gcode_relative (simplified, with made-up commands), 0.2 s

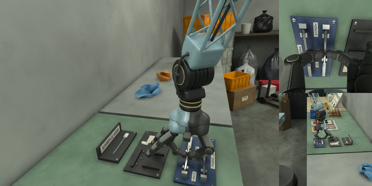R 617 -34 28, 4 1 -100, 99 14 4, 0, tips 0 -13 158, 30 117 163, 0 10 160, -30 118 162. Camera 494 440 440, 47 -81 -36, -88 -48 -8

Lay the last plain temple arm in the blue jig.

G91 G1 X0.0 Y0.0 Z0.0 A0.0 B0.0 C0.0 S11.9
M100 (thumb) 0.0 -4.2 0.0
M100 (index) 0.0 4.2 -3.2
M100 (middle) 0.0 4.2 0.0
M100 (ring) 0.0 3.6 -3.3
